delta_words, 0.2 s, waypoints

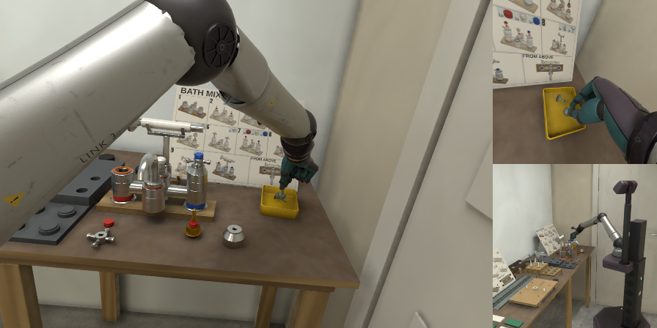R 145 328 721, -17 97 19, 63 -4 77, 0, tips 15 39 124, 16 54 125, 7 45 63, -10 43 56, -22 42 51. Base. Camera 407, 4 36 93, 99 -12 0

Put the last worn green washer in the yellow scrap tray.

R down 4 tipaway 0t502512496i502489496m500500500r500500500l501499500 B500499500
